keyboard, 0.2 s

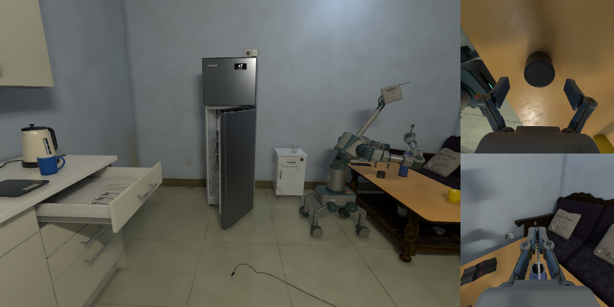R 1748 385 2214, 65 1 76, 76 -1 -65, 4. L 1528 736 2230, -1 100 0, 95 0 -31, 96. Base. Camera 834, 0 26 97, 100 0 0

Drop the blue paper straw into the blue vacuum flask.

R> d5 w8 x3 L> d1 f3 s1
